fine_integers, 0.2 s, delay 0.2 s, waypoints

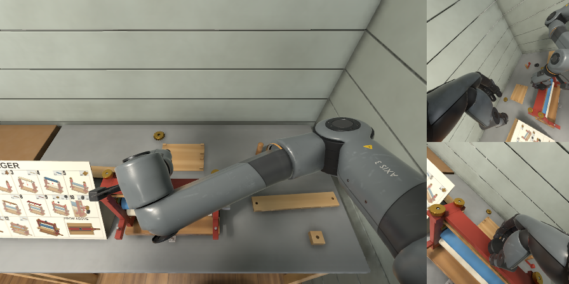R 389 140 295, 0 1 -100, 99 15 0, 30, tips 15 24 123, 26 71 125, 6 70 124, -14 43 56. L 375 349 609, 1 0 -100, -82 57 -1, 37, tips 17 -20 124, 26 -74 125, 6 -74 125, -13 -40 67. Base. Head 0 50. Camera 126 -2 770, 64 0 -77, 0 -100 0
38866,14016,29485,-20410,-23854,-77,3018,1512,2371,12312,2570,7086,12482,560,6990,12413,-1356,4280,5626,37524,34855,60905,-14463,27786,-134,3725,1691,-2007,12386,2596,-7379,12515,560,-7385,12451,-1308,-4000,6666,0,0,0,-17,8813

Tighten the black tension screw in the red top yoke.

38944,14180,29569,-20434,-23882,-8,3454,1480,2091,12335,2572,7363,12491,560,7247,12418,-1340,4232,5660,37528,35015,60902,-14466,27791,-153,3744,1747,-1975,12351,2579,-7377,12516,560,-7370,12446,-1337,-4081,6578,-6,1,2,21,8772
